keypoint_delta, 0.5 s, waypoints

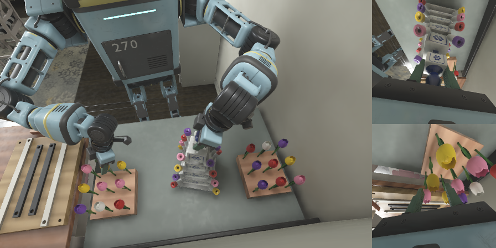R -350 657 229, -37 89 -26, 60 1 -80, 52. L 22 494 251, -33 94 7, -20 0 -98, 43. Base. Camera 853, -3 85 53, 100 3 0

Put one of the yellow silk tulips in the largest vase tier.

R501537501 L495518502502501513501501492 B500500500
